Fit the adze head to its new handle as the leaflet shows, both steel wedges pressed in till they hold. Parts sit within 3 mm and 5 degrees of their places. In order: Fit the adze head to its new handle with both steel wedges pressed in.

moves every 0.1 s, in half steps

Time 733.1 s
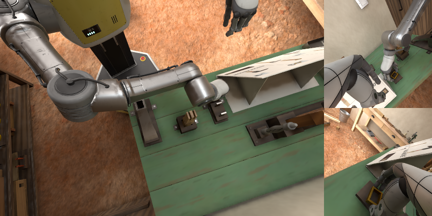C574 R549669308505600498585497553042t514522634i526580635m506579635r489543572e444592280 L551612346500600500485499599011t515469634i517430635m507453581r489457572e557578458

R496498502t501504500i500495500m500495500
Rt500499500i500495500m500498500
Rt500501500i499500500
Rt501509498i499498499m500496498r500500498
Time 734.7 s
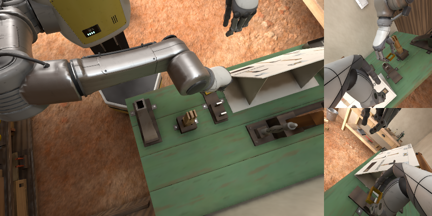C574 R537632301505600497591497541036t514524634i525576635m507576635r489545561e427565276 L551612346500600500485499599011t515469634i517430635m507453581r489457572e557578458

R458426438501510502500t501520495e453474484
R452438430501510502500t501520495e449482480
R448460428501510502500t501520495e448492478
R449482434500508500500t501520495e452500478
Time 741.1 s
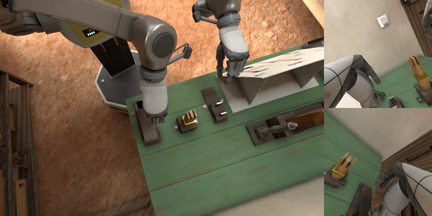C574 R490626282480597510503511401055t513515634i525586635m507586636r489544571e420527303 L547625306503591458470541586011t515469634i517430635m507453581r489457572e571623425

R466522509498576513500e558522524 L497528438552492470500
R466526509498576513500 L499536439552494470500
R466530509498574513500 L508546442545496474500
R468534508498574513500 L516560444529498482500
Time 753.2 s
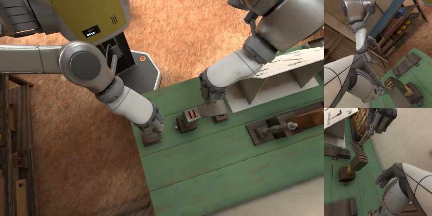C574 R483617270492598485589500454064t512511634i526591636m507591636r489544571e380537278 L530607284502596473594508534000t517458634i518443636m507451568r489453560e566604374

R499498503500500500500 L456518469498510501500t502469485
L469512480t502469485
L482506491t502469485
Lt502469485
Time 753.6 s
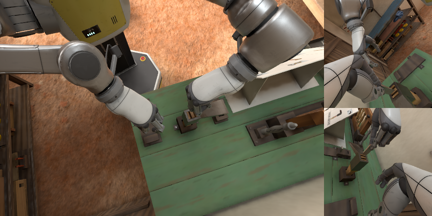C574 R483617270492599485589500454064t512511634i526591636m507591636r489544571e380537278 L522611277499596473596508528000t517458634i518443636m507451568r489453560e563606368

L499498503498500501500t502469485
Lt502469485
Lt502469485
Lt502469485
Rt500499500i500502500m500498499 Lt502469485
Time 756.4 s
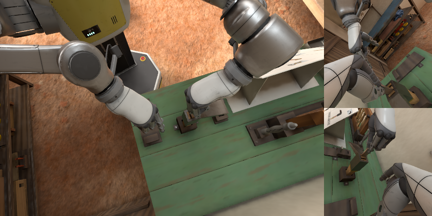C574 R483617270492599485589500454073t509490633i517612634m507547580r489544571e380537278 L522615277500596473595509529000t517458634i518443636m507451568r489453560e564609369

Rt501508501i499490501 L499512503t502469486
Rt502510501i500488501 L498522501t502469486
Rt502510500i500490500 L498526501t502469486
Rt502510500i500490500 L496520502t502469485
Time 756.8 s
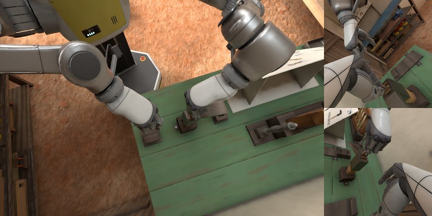C574 R483617270492599485589500454053t511503634i516597635m507547580r489544571e380537278 L522620277500596473595509529000t517459634i518444636m507451568r489453560e564612370

Rt502510500i500490500 L496510502t502469485
Rt502510500i500489500 L496502502t502469485
Rt502511500i500489500 Lt502469486
Rt502510500i500489500 Lt502469486
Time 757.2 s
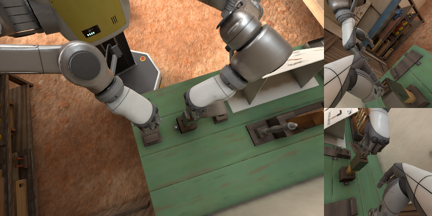C574 R483617270492599485589500454033t513516634i516583635m507547580r489544571e380537278 L522621277500596473595509529000t517458634i518443636m507451568r489453560e564613370

Rt502509500i500495500 Lt502469486
Rt501507500i500495500 Lt502469486
Rt499498500 Lt501482493i504519492
Rt500507498i501486497m500500498r500500499 Lt500498499i500502499
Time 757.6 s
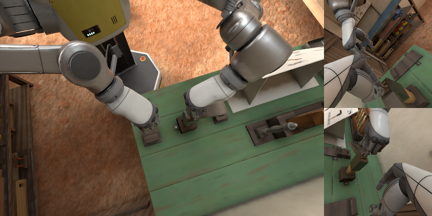C574 R483617270492599485589500454024t514521634i517576635m507547580r489544571e380537278 L522621277500596473595509529000t517459634i518443636m507451568r489453560e564613370

Rt500501500i500498500m500500501r500499501 L498496501t500501500i500499500
Rt500503501m500500501
Rt500505500i500497500m500500501r501500500 Li500500499
Rt501516496i502484496m500500497r500500497 L498494501t500501500i500500499
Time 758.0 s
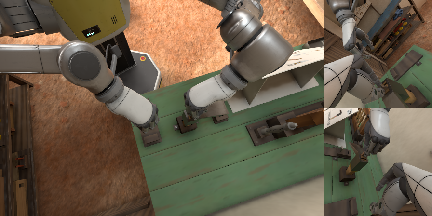C574 R483617270492599485589500454014t515528634i517571635m507547580r489543571e380537278 L522621277500596473595509529000t517461634i518441636m507451568r489453560e564613370

Rt500501500i499502500m500501500r500501500 L498488501t499504500i499496500
Rt499495501m500500501r500500501 L497480504t499507500i499491500m500502504r500502505
Rm500500502 L497474504m500501504
L499474503t500502500i500496500m500500506r500501506
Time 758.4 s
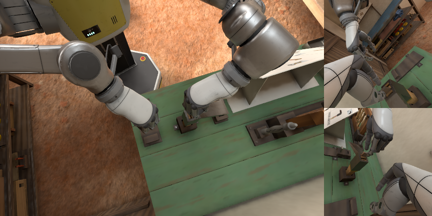C574 R483617270492599485589500454018t515527634i516575635m507547580r489544571e380537278 L522617277500596473595509529009t516467634i517433635m507452571r489455565e564611370

L499480503t500499500i500499500m500500503r500501506
Lm500503505
Lm500502505r500501503
hold
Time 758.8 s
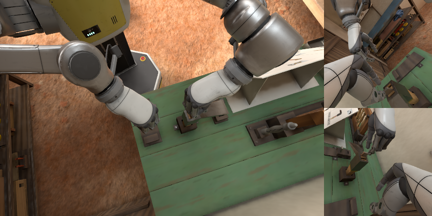C574 R483617270492599485589500454018t515526634i516575635m507547580r489544571e380537278 L522615278500596473595509529006t516466634i517433635m507454578r489456571e564610369

hold
L498498501t501496500i500503500m499499502r500500501
Lt501494500i500505500
hold
Lt501495500i501505500
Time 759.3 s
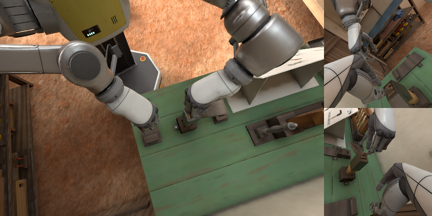C574 R483617270492599485589500454018t515526634i516575635m507547580r489544571e380537278 L522615278500596473595509529001t516462635i517436636m506453580r489456571e564610369

Lt501495500i501505500
Lt501495500i501505500
Lt501496500i500505500
Lt501494498i501507498r500500499
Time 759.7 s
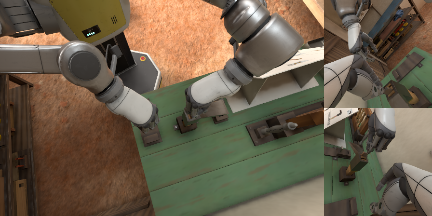C574 R483617270492599485589500454018t515526634i516575635m507547580r489544571e380537278 L522615278500596473595509529000t517456635i518442636m506453580r489456572e564610369

L498502501t502482493i503519492m501500497r500500497
L498510501t502476490i504523489r500500497
L498516501499500498500t501486495i502514495m500500496r500500497
L498522501t501496499i501503499m500500497r500500497
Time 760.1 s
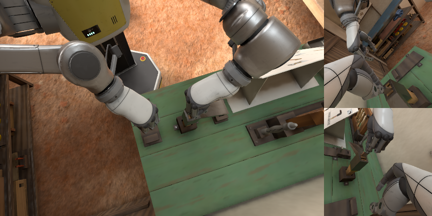C574 R483617270492599485589500454018t515526634i516575635m507547580r489544571e380537278 L522618277500596473595508529000t518454634i518444635m507453577r489456568e564611370

L498522501t501497499i501503499m500500497r500500497
L499522503t501494498i501507498m500500497r500500497
L500524500m500499499r500499499
Li501508497m500500501r500499501
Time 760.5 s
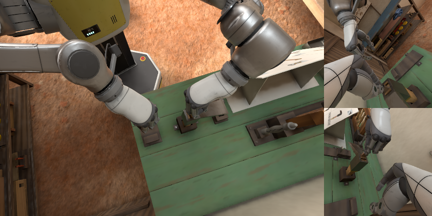C574 R483617270492599485589500454018t515526634i516575635m507547580r489544571e380537278 L522619278500596472595508529000t518454634i518442636m507453573r489456565e564612371

L499514498t501494498r500500502e500500500
L499492498t500494498i501508497m500500502
L500480500
Lt500493498i501509497r500500501
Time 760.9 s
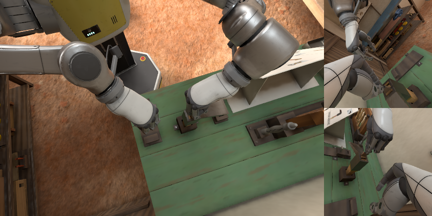C574 R483617270492599485589500454018t515526634i516575635m507547580r489544571e380538277 L522618277500596473595508529000t518453634i518443636m507453575r489456567e564610370

Lt501492498i502511497
L497494504t501491497i502512496r500499500
Lt501490496i502513495m500500499r500500499
Lt501490497r500500499
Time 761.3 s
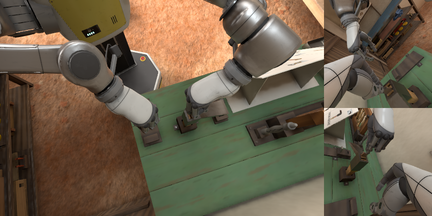C574 R483617270492599485589500454018t515526634i516575635m507547580r489544571e380537278 L522616278500596473595508529000t518454634i518443636m507453575r489455567e564609370

Lt501487496i502514495
L496492502t501494497i501508497m500500501r500500501
L496482502t499508499i500494500m500500503r500501503
L498460501t497517500i499485500m500500505r500501505
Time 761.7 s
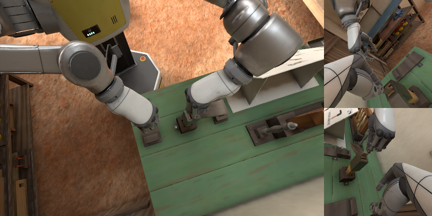C574 R483617270492599485589500454018t515526634i516575635m507547580r489544571e380537278 L522615278500596473595508529000t518455634i518442636m507453576r489456568e564609370

R499500503 L501442502502498499500t497519501i498481501m500500504
R507514517 L522432504504492498500t498513500i499488500
R517532536 L549432508506482499500t499505500
R529548555496494500500 L577450513508472498500
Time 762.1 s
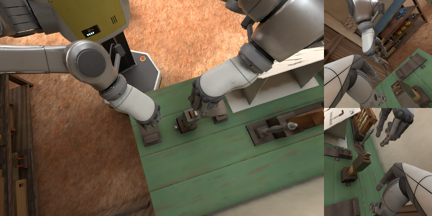C574 R484619272492599485589500454018t515526634i516575635m507547580r489544571e383538277 L526604278502597474594507533017t515473634i516425636m507453580r489457571e564600369

R536560567488486499500 L597472517510466497500
R543564572484480499500 L599484516510466497500
R548564574479474500500e596536497 L586488513509470495500
R557560569477470499500e602538505 L566490510507480496500
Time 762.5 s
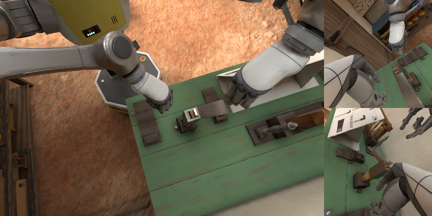C574 R494633287495596473594496467018t515526634i516575635m507547580r489544571e400544276 L548598281509598484582502557018t515473634i517425636m507453580r489457571e566594374

R568554564474466498500e605544510 L548492509505488497500
R580546553472462499500e601546516 L522494504t500499500
R588538546470460498500e596546524 L505498502
R593532539470462498500e589544527 L498498501499498498500
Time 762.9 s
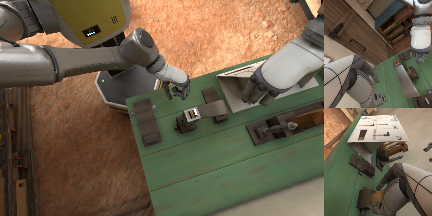C574 R512643298504588453600492494019t515526634i516575635m507547580r489544571e422552280 L555597282510599486579500561017t515473634i517425636m507453580r489457571e566593375

R595528534471462497500e581544529
R595526529472464499500e575546530
R596526524474466498500e569548532
R589524510478472498500e556548525
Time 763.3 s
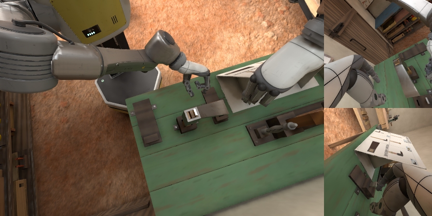C574 R533649305518577439597494521019t515526634i516575635m507547580r489544571e439560288 L555597282511598486579500562017t515472634i517425636m507453580r489457571e566593375

R578518493483478498500e541546514
R561510486489484497500e526538507
R543506484494488497500e517530502
R523502488496494497500e509520500
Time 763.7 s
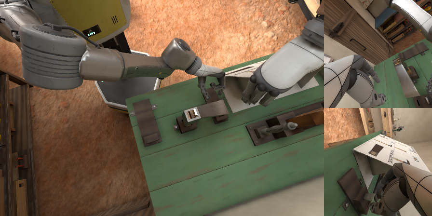C574 R548653303527571435594496534019t515526634i516575635m507547580r489544571e446567291 L555597282511598486579500562017t515472634i517425636m507453580r489457571e566593375

Re503512496
hold
hold
R497498499
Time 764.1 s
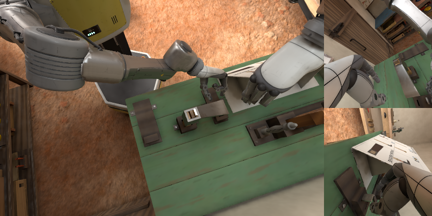C574 R549653302528570435594495535019t515526634i516575635m507547580r489544571e446568291 L555597282511598486579500562017t515472634i517425636m507453580r489457571e566593375

hold
hold
R499498498
hold
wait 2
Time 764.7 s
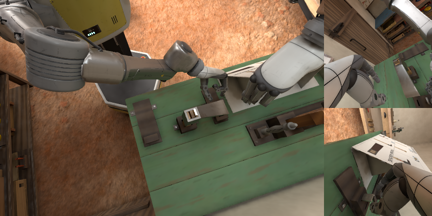C574 R549653302528570435594495535019t515526634i516575635m507547580r489544571e446568291 L555597282511598486579500562017t515472634i517425636m507453580r489457571e566593375

R510510493
R521522484
R517524482
R509520482
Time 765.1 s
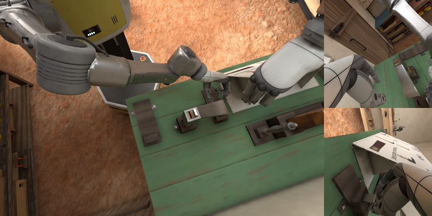C574 R552657299527571435594496534019t515526634i516575635m507547580r489544571e448573291 L555597282511598486579500562017t515472634i517425636m507453580r489457571e566593375

R501514486
R500508491
R499502494500500500500
L496498502
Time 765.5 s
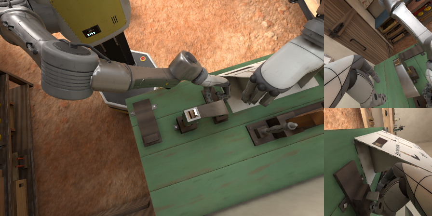C574 R553659297527570435594496535019t515526634i516575635m507547580r489544571e448575289 L555597282511598486579500562017t515472634i517425636m507453580r489457571e566593375

hold
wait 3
Rt501504500i500497500
R497498504t501505500i500496500
Rt501505500i500496500
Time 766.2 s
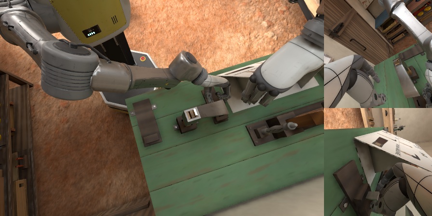C574 R553659297527571435594496535016t515528634i516574635m507547580r489544571e448576289 L555597282511598486579500562017t515472634i517425636m507453580r489457571e566593375

Rt501504500i500496500
Rt500503500i500496500
Rt500503500i500496500
Rt500501500i500495500
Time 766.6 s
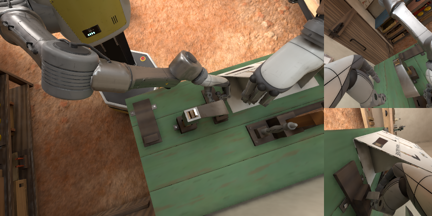C574 R553659297527571435594496535009t516533634i516569635m507547580r489544571e448575290 L555597282511598486579500562017t515472634i517425636m507453580r489457571e566593375

Rt500506498i501494498m500500499
Rt502518494i503483494m500500497r500500497
Rt503530488i505473488m500500496
R497490499t503531487i505472487r500500497
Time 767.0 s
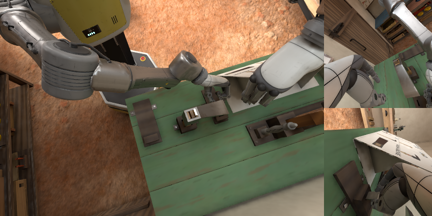C574 R553660297527571435594496535006t516535634i518567635m507547578r489544569e448576290 L555597282511598486579500562017t515472634i517425636m507453580r489457571e566593375

R497476499t503531488i504471487m500500497r500500497
R496464502t503530488i504471487m500500497r500500497
R497458504t503530488m500500497r500500497e497468511
R489458513t503530487m500500497r500501497e495462512
